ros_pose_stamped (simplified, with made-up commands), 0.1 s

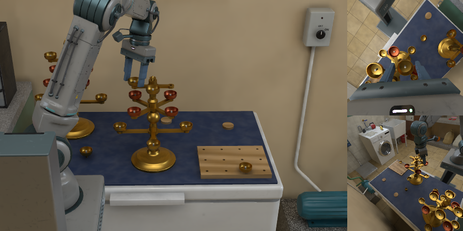R 436 -213 319, -15 16 -98, 72 70 0, 55. Base. Camera -1047 -278 1019, 87 -4 -49, -4 -100 1
pose: {position: {x: 0.4358, y: -0.2128, z: 0.3192}, orientation: {x: -0.388, y: -0.915, z: -0.043, w: 0.099}}
gripper: {position: 0.0552}
base: {forward: 0.0000, left: 0.0000, turn_left: 0.000}

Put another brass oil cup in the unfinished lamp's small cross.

pose: {position: {x: 0.4366, y: -0.2129, z: 0.3241}, orientation: {x: -0.390, y: -0.915, z: -0.044, w: 0.099}}
base: {forward: 0.0001, left: 0.0000, turn_left: 0.000}
